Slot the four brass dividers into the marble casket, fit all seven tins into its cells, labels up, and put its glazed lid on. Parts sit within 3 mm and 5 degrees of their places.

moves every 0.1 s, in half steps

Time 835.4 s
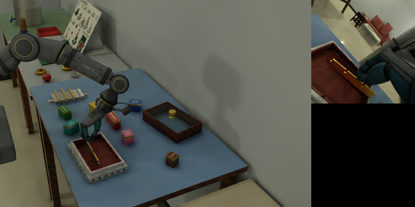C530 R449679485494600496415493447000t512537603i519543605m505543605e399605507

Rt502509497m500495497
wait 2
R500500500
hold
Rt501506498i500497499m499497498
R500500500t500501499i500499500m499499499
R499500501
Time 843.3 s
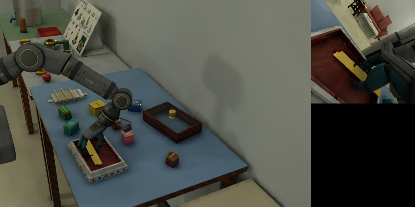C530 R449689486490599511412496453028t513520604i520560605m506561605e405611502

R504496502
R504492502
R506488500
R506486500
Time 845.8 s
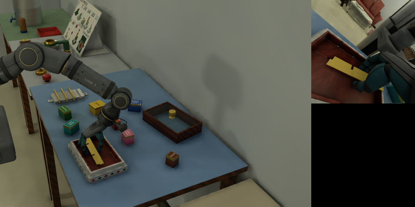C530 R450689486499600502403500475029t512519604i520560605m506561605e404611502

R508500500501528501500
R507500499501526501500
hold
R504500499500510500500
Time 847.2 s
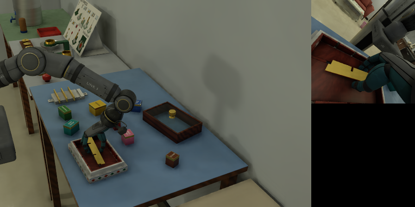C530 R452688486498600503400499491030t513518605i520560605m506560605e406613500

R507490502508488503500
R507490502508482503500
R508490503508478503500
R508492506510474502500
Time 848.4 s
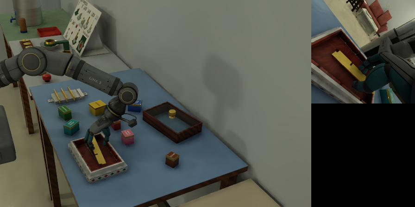C530 R454685488493599513409499458029t513519604i520560605m506560605e406614501

hold
hold
R498500491499500501500
R495502486
R492504483497498503500
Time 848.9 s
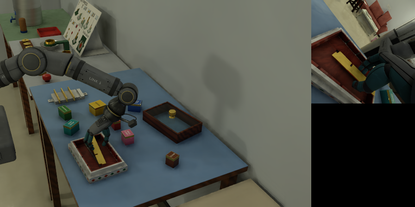C530 R454685488493599512410499457029t513519604i520560605m506560605e406614501

R492508488
R493510495
R496512498500500500500
R497512500
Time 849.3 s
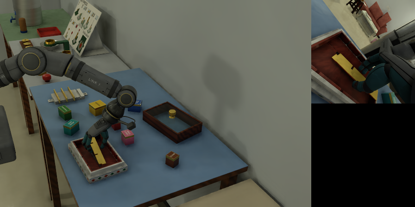C530 R453687486492599511410498457029t513519604i520560605m506560605e406613501

hold
R500506500
hold
Rt499502500i500497500m500497500
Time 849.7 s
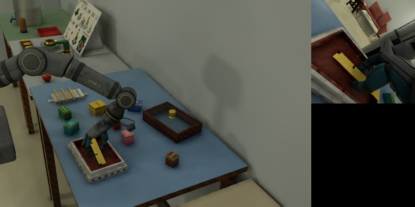C530 R453688486492599511410498457029t513519604i520560605m506560605e406614501

Rt499504500i500495500m500495500
Ri500495500m500495500
Rt500504500i500495500m500495500
Rt500499500i500495500m500499500
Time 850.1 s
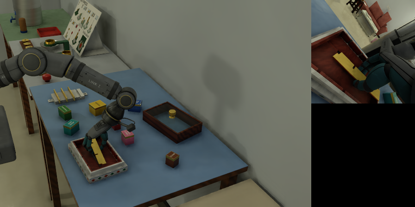C530 R453688486492599511410498457021t512521604i520556606m506555606e406614501

Rt501503499i500499499m500498499
Rt501508498i499498499m500497498
Rt501513497i499497499m500495498
Ri499496499
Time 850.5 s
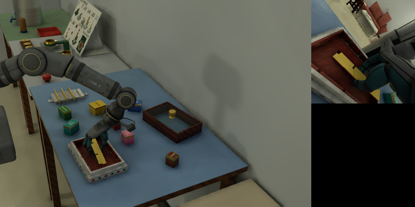C530 R453688486492599511410498457020t513522604i520555605m506555605e406614501

Ri500494498m499494498
hold
hold
Ri499497500m500498500
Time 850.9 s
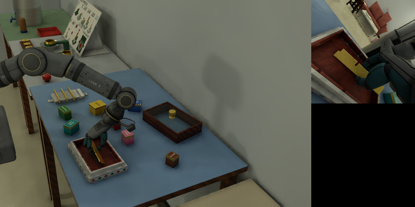C530 R453688486492599511410498457006t513531602i520550604m505549603e406614501

Rm500498500
Rt500503500
Ri500498499m500497499
Rt500504499m500497499
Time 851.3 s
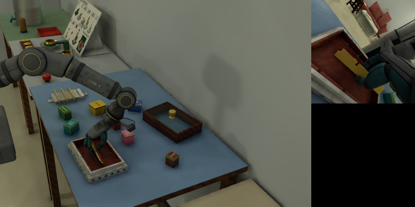C530 R453688486492599511410498457004t513532602i519548604m505548604e406614501

R500498500t500504499i500498500m500497499
Rm500497499
R500496500t500504499i500498500
R500496500t500505499i500497500m500496499
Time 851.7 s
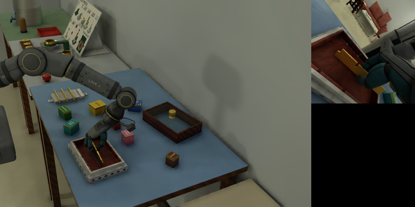C530 R453688486492599511410498457002t513533602i519547604m505547603e406614501

R500496500
R499496501i500497499
R499496501t500506498i500496499m500496499
R499496501
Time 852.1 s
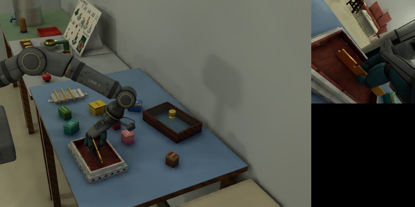C530 R453687486492599511410498457001t513533603i520546604m505546604e406613501

hold
Rt501507498
hold
Ri499496499m499496499
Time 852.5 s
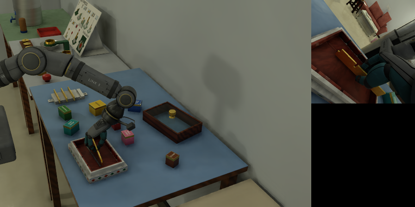C530 R453687487492599511410498457000t514533603i520546605m506546604e406613501

hold
R499496499499498501500
R497494497497496503500t501508497i499495498m500495497
R494494497494494505500
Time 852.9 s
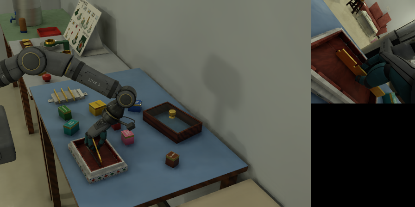C530 R452687486491599511410497456000t514533603i520545605m505545604e406613502

R492494497491490508500
R489496494488488514500
R488498492487486515500
R488500492487486512500
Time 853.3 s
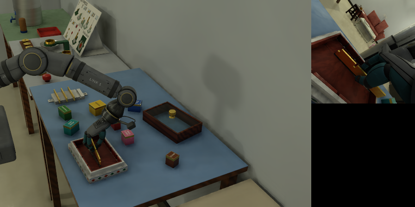C530 R451686485486599506413490452000t514532603i520545605m505544604e406615503

R490500495490488509500
hold
hold
hold
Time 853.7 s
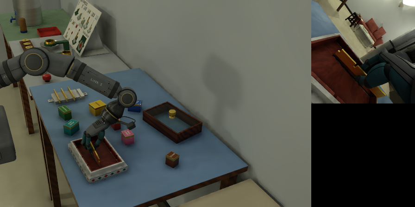C530 R449687485481598499417483447000t514532603i520545605m505544604e406616505

hold
R499500499500496497500
R499500499503494494500t500509497m499497499
R497500497505492493500
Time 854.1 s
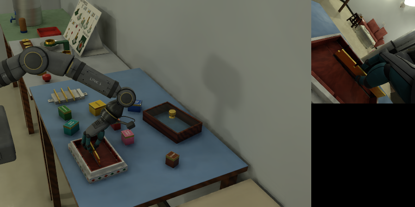C530 R449687484482598499418485445000t514532603i520545605m505545604e406615505

R497500497505492493500
R499500499
hold
hold
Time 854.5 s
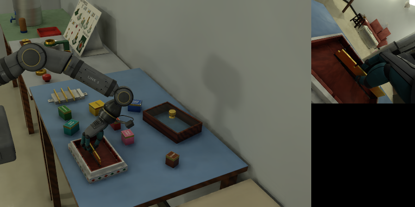C530 R449687484485599501419488443000t513532603i520545605m505545604e404612506

hold
R500500500500502500500
R501500501499504501500
hold
R501500499
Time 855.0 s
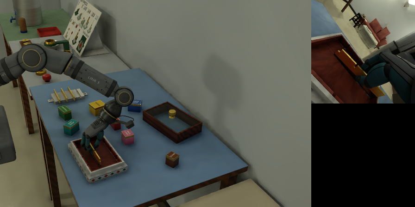C530 R449687484484599500418487444000t513532603i520545605m505545604e405613505

R501502499
R501504499
R500504500
hold
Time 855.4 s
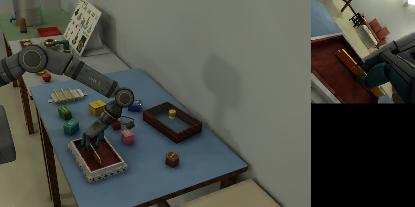C530 R449688484484599500418487444000t513532603i520545605m505545604e405613505

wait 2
R500500500
R500502500499502499500m500495498
R500504500
R500504500
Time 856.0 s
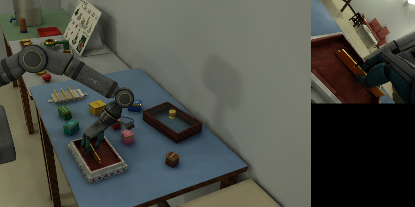C530 R449688484485599500418487445000t513532604i520545605m505544605e405614505

R499504499
R500504500
hold
Rt501508498i498495498
hold
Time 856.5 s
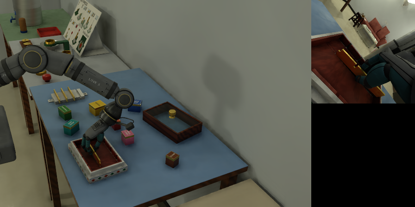C530 R449689484485599500417487445000t513533603i520545605m505544605e405614506

hold
Rt500504499i500497499m500498499
Rt500500499i501500500m500499500
Rt500499500i501501500m500501500
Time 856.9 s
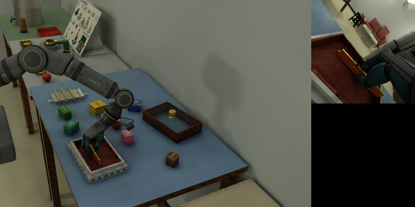C530 R449689484485599500417487445000t513532604i519546605m505545605e405614506

R500502500t500498500i500501500m500501500
Rt500497500i500502499m500502499
Rt500496500i500502499m500503499
Rt500495501i500502500
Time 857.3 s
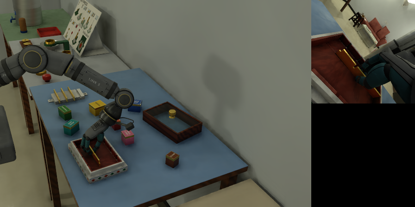C530 R449689484485599500417487445003t513532603i520548605m505547605e405614506

Rt500495501
Rt500495501
Rt500494501
hold
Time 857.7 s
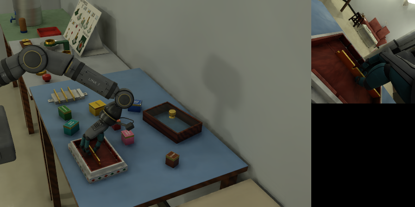C530 R449689484485599500417487445007t513530603i520550605m505549604e405614506

hold
R500480500t500495501
R500456503500498500500t500494501i500501500
R494436517500486500500t500497501i500502500m500503501
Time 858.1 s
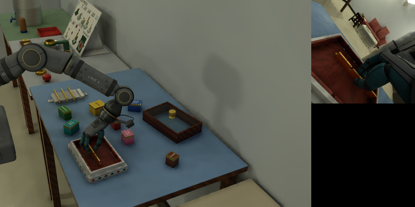C530 R449685485485599500418487444012t513525604i520550605m505549604e405612506

R486430535503470500500t500501500i500503500e461442517
R476442560503450500500e448434529
R470458577503436503500
R465476589503426503500t499500500m500501500
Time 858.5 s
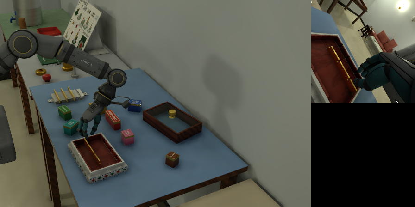C530 R445676494485599497436488424014t513526604i520553605m505552605e397603510

R463486593503424503500
R462492595503422503500
R462496595503422503500
R463498593503422503500
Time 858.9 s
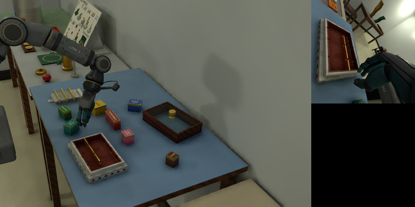C530 R439675510486599492475489404015t513526604i520553605m505553605e386594516

R463498593503422503500
R463498593501422504500
R463498593501422504500
R463500593501422504500
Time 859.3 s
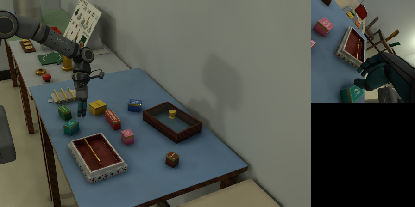C530 R434675525489599487520490403015t513526604i520553605m505553605e377590519

R463500593500424503500
R463500593500424503500
R462500595500422503500
R462500595500422503500
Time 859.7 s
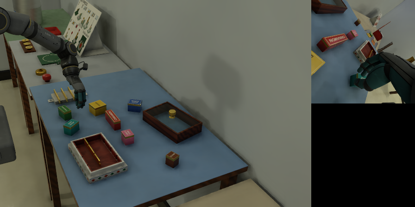C530 R428675540494598483560490420015t513526604i520553605m505553605e370587520

R462500592500422503500
R462500592498422504500
R462500592498422504500
R463500593498422504500
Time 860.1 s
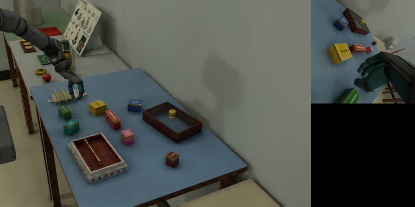C530 R422675555500598480588491454015t513526604i520553605m505553605e365585520

R463502593500422503500
R462504592499422501500
R462504592499424501500
R462506592497424503500
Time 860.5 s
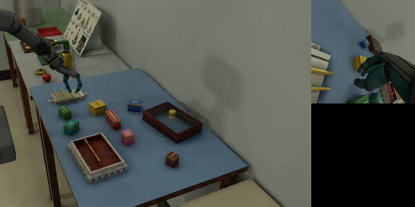C530 R416676571507598480600492496015t513526604i520553605m505553605e362584520

R465510589497424503500
R467516582499428501500
R470522574499436501500
R476530557499450501500
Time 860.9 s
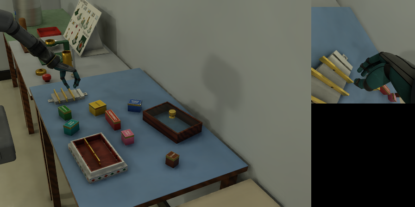C530 R411678585514598483593493535015t513526604i520553605m505553605e361585522

R483534540500464500500
R491526522500478500500
hold
R500504503
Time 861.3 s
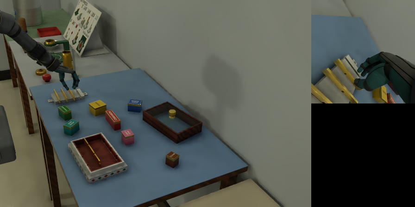C530 R409682589516597484588493547015t513526604i520553605m505553605e361587524

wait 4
R503498497
hold
hold
R501512499
R501524499
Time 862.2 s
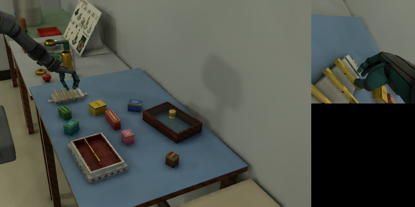C530 R409683589516597484588493547015t513526604i520553605m505553605e362587525

R501532499
R503532497t500501500i500499500m500497500
R503524497t500504500i500496500m500495500
hold
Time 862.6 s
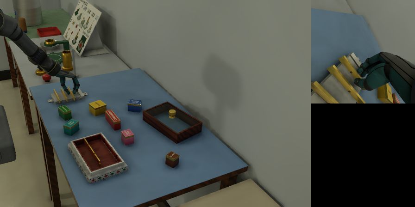C530 R409688589516597484588493547010t513528604i520550605m505550605e362589527

R501506499i500496501m500495500
Rt500503500i500496500m500495500
Rt500503501i500495500m500495500
Rt500503501i500494500m500496500
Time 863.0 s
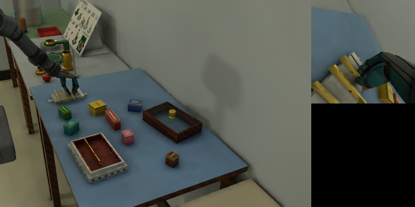C530 R409689589516597484588493547002t513530605i520546606m505545606e362589528

Rt500501499i500499499m500499499
Rt501505497i499498498m500498498
Rt501510496i499497498m500496497
Rt501511496m500495497
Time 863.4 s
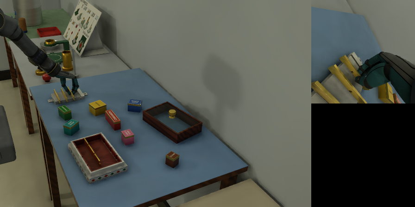C530 R409689589516597484588493547000t513532604i520545605m505544605e362589528

hold
Ri499496498
R501486499
R501466499
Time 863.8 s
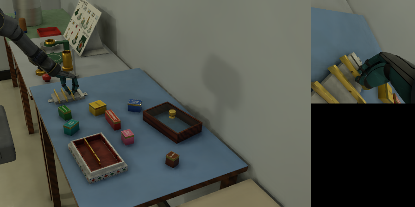C530 R409688589516597484588493547000t513532604i520544605m506544605e362589528

R515444487500492500500
R537428466500476500500
R567424449500462500500
R593432442500450500500
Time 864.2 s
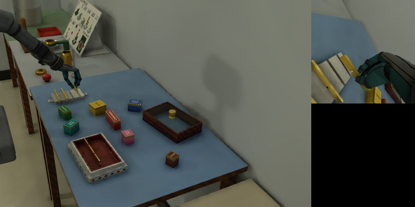C530 R414678585517597486583493556000t513532604i520545605m506544605e362584519

R610450437500448500500
R612470430499448501500
R607484424500454500500
R590492423501462499500
